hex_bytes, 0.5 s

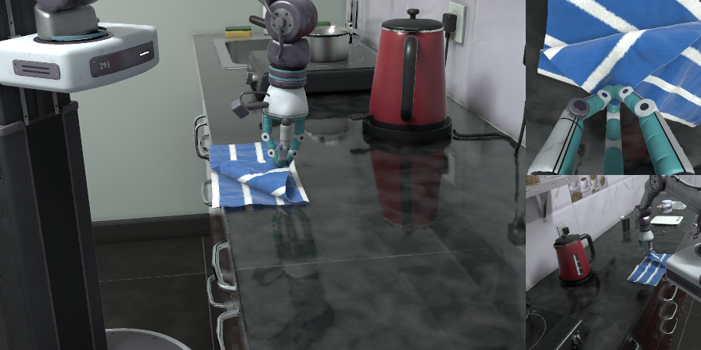R 22 381 1050, -8 100 4, -5 -4 100, 0, tips 0 -4 125, 4 2 125, -8 4 126. Camera 429, -1 36 93, 100 2 0

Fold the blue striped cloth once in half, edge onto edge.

6528FD7F482D7C8922A78800800800800800800800800800
